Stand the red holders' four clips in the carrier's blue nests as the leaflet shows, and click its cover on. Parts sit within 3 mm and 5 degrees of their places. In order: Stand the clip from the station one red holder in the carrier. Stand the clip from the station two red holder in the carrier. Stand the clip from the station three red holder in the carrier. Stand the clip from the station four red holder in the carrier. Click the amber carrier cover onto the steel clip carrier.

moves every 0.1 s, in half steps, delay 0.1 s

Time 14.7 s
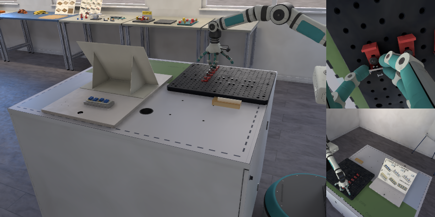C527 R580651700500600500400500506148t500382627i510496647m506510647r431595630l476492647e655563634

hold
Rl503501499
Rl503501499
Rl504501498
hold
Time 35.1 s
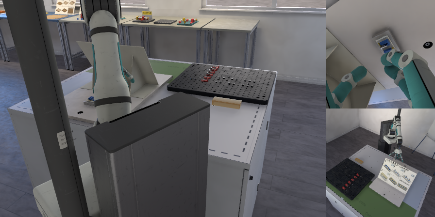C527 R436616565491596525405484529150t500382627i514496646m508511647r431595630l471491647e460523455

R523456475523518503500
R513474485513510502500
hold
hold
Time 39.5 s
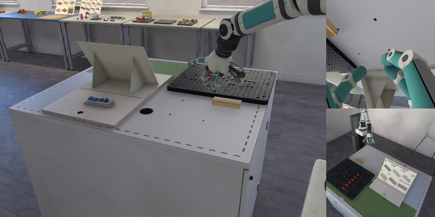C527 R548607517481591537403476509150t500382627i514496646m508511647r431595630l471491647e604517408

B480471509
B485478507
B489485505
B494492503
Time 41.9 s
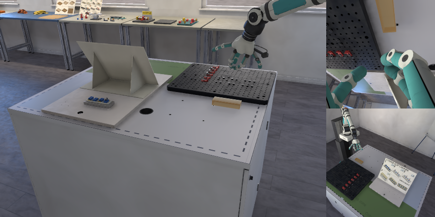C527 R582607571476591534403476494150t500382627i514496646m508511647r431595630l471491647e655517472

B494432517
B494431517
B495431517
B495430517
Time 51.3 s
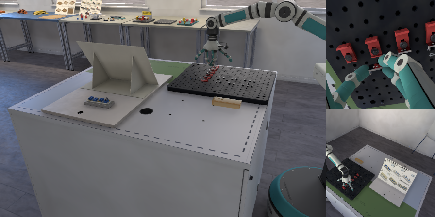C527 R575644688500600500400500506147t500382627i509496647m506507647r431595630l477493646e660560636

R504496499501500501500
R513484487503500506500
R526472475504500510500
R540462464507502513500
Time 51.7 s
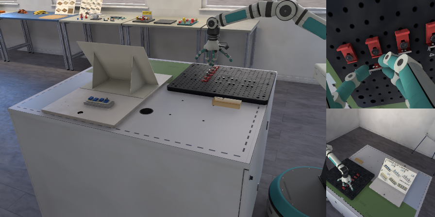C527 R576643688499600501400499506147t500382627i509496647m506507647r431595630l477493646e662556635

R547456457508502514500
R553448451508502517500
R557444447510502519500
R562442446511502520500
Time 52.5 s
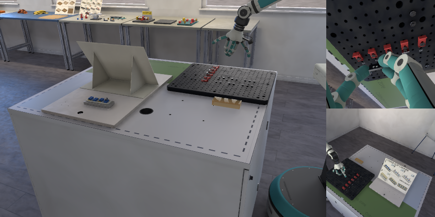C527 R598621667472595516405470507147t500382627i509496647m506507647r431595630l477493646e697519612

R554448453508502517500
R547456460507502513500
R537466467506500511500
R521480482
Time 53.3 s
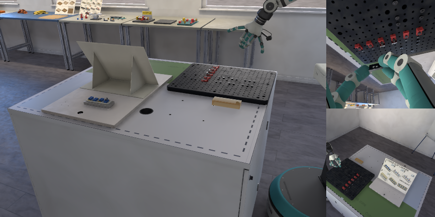C527 R612607654456587524411454504147t500382627i509496647m506507647r431595630l477493646e723513597

hold
B500501500
B500504499
B501509498
B502514496
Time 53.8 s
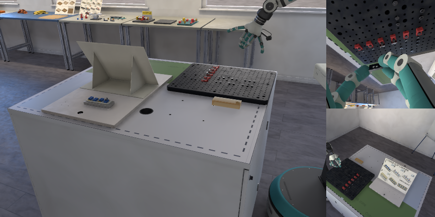C527 R612607653457587523411454504147t500382627i509496647m506507647r431595630l477493646e723513597

B502520495
B502525494
B503529492
B503533491
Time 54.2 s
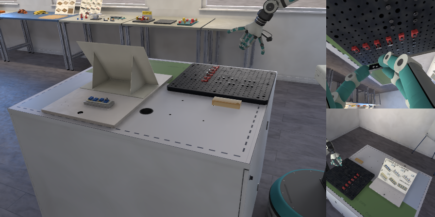C527 R611607647457587524411455506147t500382627i509496647m506507647r431595630l477493646e721513589

B504538490
B504543489
B505547488
B505550487
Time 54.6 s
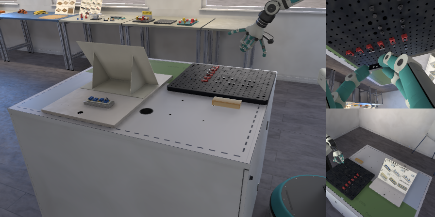C527 R609607635458587525411454508147t500382627i509496647m506507647r431595630l477493646e717513574

B505554486
B506557485
B507560484
B507563484
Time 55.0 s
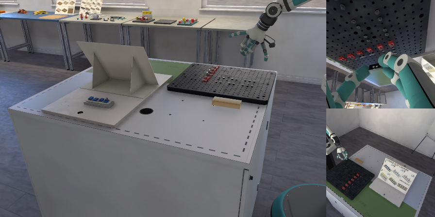C527 R605607618459587527412454512147t500382627i509496647m506507647r431595630l477493646e711513552

B507566483
B507568482
B507570482
B507571482
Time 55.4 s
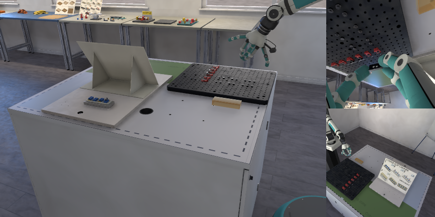C527 R600607597460587529413454517147t500382627i509496647m506507647r431595630l477493646e702513526

B508572481
B508573481
B508574481
B508574480
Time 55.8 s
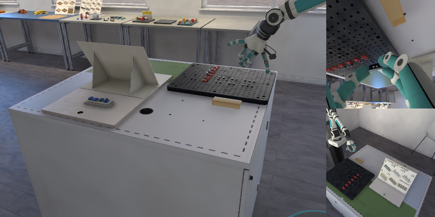C527 R592607574462587531414454522147t500382627i509496647m506507647r431595630l477493646e690513497

B508573480
B508572481
B507572482
B507571482
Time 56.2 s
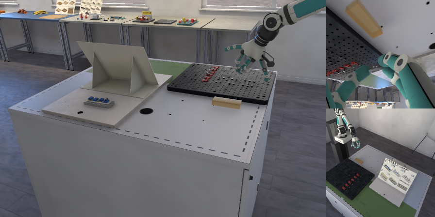C527 R583607551464587534415454527147t500382627i509496647m506507647r431595630l477493646e676513469

B507569482
B507566482
B507564483
B507562484
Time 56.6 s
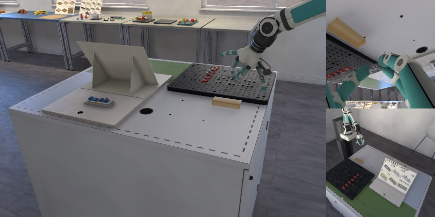C527 R574607530466587536417454531147t500382627i509496647m506507647r431595630l477493646e662513443

B506559485
B506555486
B505552486
B505549487
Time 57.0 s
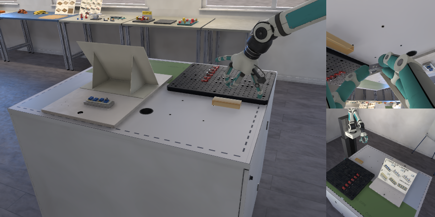C527 R564607513468587537418454535147t500382627i509496647m506507647r431595630l477493646e649513422

B504545489
B504540490
B504535490
B503531492
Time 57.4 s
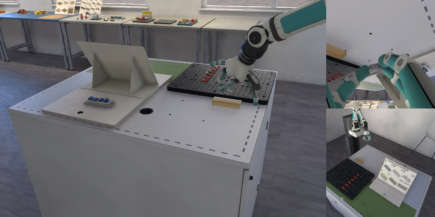C527 R557607500469587538420455538147t500382627i509496647m506507647r431595630l477493646e638513405

B502527493
B502522494
B502517496
B501511497
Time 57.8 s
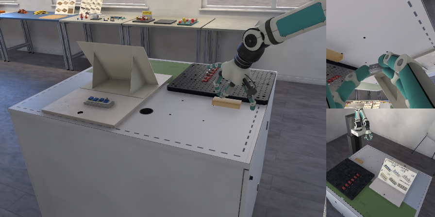C527 R552607492470587539420455540147t500382627i509496647m506507647r431595630l477493646e631513396

B501506498
B501504499
B505507498
B511515495
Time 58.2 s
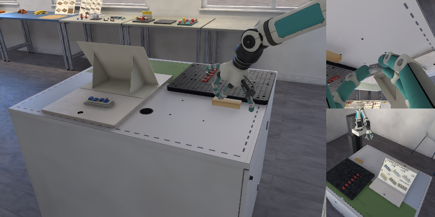C527 R551607490470587539421455541147t500382627i509496647m506507647r431595630l477493646e629513393

B517525492
B523534489
B528541487
B532547486
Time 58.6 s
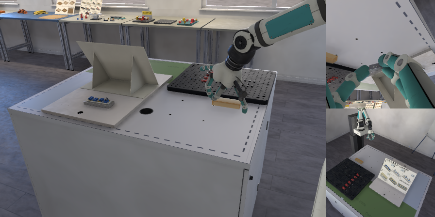C527 R543607488471587540422454542147t500382627i509496647m506507647r431595630l477493646e618513389

B535551484
B536553483
B537553483
B536552483
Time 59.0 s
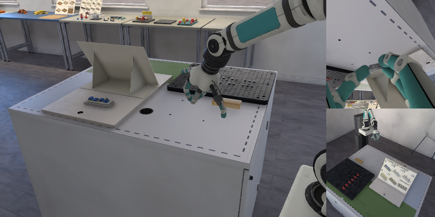C527 R523607482473587541424454546147t500382627i509496647m506507647r431595630l477493646e594513380

B535550484
B532546485
B528540487
B522533489
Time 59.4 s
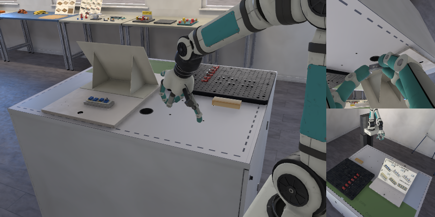C527 R503607477475587543426455550147t500382627i509496647m506507647r431595630l477493646e569513372

B517525492
B511517495
B505508498
B503502499
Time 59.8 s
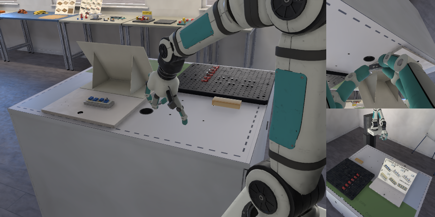C527 R493607475476587543427455552147t500382627i509496647m506507647r431595630l477493646e556513368

B507502498
B513505496
B518508495
B523510494
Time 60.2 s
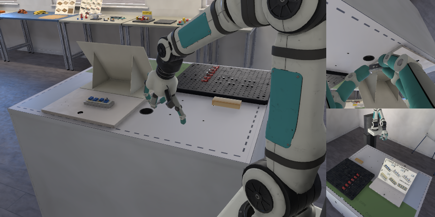C527 R491607477476587543428454552147t500382627i509496647m506507647r431595630l477493646e553513369

B529512492
B534514490
B538516489
B542517488
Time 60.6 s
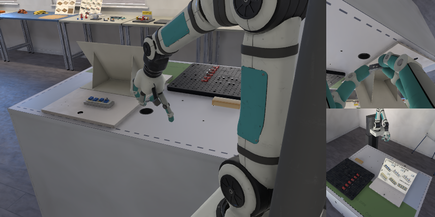C527 R481607482477587544429454554147t500382627i509496647m506507647r431595630l477493646e541513373

B545519487
B548520486
B551521486
B554522485
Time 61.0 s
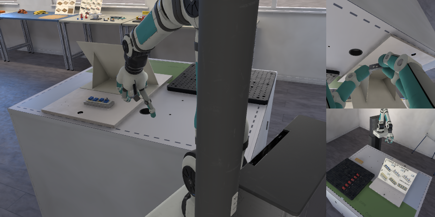C527 R466607492479587545431454557147t500382627i509496647m506507647r431595630l477493646e521513381

B556523484
B557524484
B558524484
B558523483
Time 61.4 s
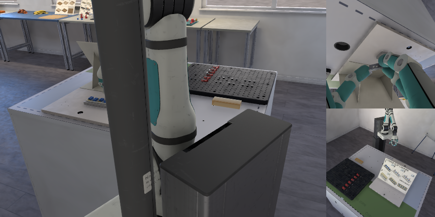C527 R448607506481587546434454560147t500382627i509496647m506507647r431595630l477493646e498513392

B557523483
B556523484
B555523485
B553522485
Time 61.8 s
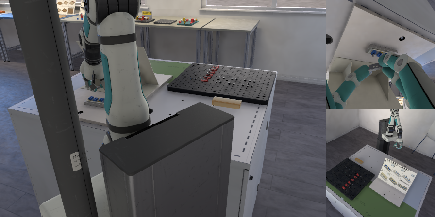C527 R430607520484587546437455563147t500382627i509496647m506507647r431595630l477493646e474513404

B551521485
B548519486
B544518488
B540517489
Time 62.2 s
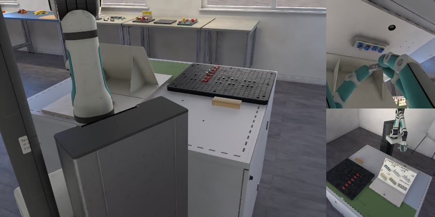C527 R414607534486587547440455566147t500382627i509496647m506507647r431595630l477493646e453513416

B536515490
B531513491
B526511492
B521509494
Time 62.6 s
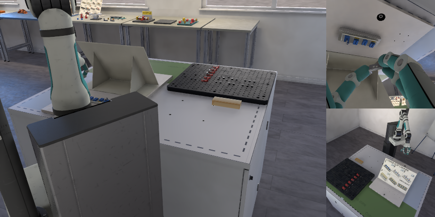C527 R403607544487587548442455568147t500382627i509496647m506507647r431595630l477493646e439513425

B516507495
B511504497
B505502499
hold
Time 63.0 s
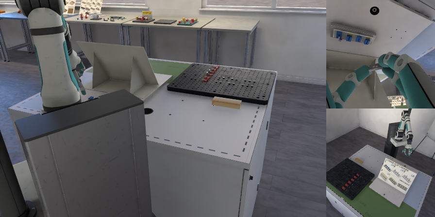C527 R398607549488587548443455569147t500382627i509496647m506507647r431595630l477493646e432513429

hold
hold
hold
hold
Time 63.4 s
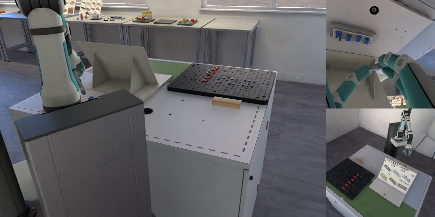C527 R398607549488587548443454569147t500382627i509496647m506507647r431595630l477493646e432513429

hold
R508514514493490493500
R514530531485478487500
R519546548478470483500
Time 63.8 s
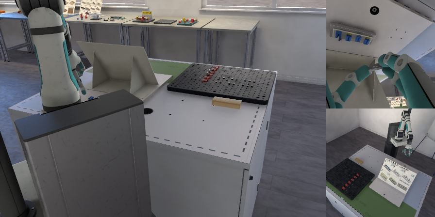C527 R399608550489588546440457568147t500382627i509496647m506507647r431595630l477493646e431513432

R522554557473462481500
R526560561471456481500
R527564565469454483500
R527564565469454485500
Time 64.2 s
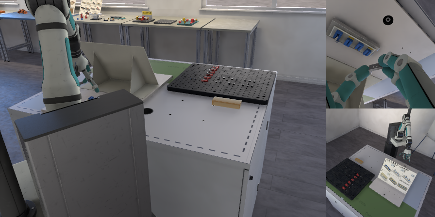C527 R403620562491597524418479554147t500382627i509496647m506507647r431595630l477493646e427518455

R525562563470454490500
R523556555472456494500
R522552551473460495500
R518542541477468497500
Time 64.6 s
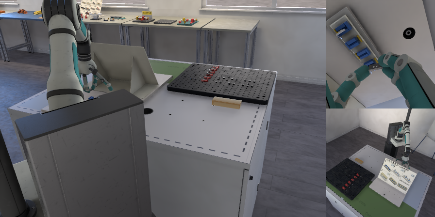C527 R408634575496600498403496525147t500382627i509496647m506507647r431595630l477493646e425534482

R514532531483476500500
R508516517492486500500
hold
hold
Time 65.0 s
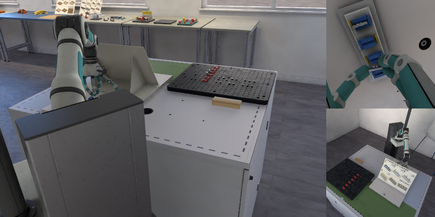C527 R412642582499599484400500506147t500382627i509496647m506507647r431595630l477493646e424548495

hold
hold
R500508500501500501500
R500516503501502504500
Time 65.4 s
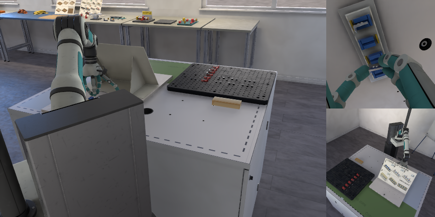C527 R412641582499599484400500506147t500382627i509496647m506507647r431595630l477493646e424548495

R501516501
R503510500
R500508497
R500506497
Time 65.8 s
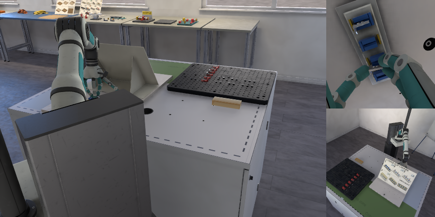C527 R412645583497599485400498507147t500382627i509496647m506507647r431595630l477493646e425549496

R500504497
R501504499
hold
hold
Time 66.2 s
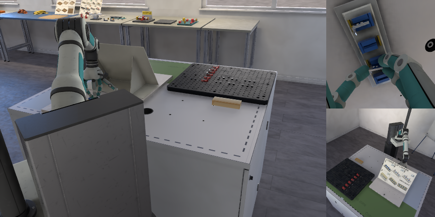C527 R411646583497599485400498507147t500382627i509496647m506507647r431595630l477493646e425550497

Ri503499500m503505500l493498500
Ri504499500m505507501l491497499
Ri506498500
Ri506498501m503503501l495498500
